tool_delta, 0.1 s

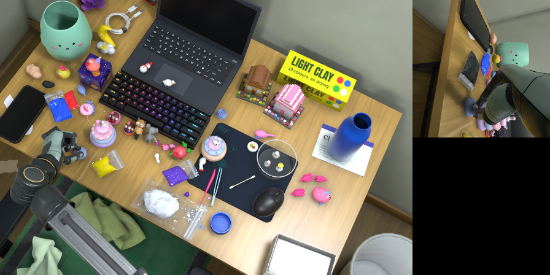R -225 1442 551, 62 74 25, -37 0 93, 0, tips 15 36 124, 16 54 125, 6 44 73, -10 40 64. Camera 1470, 7 92 38, 100 -8 0

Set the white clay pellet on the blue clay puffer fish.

R502500502t500501499i501500500m500500501r500500500
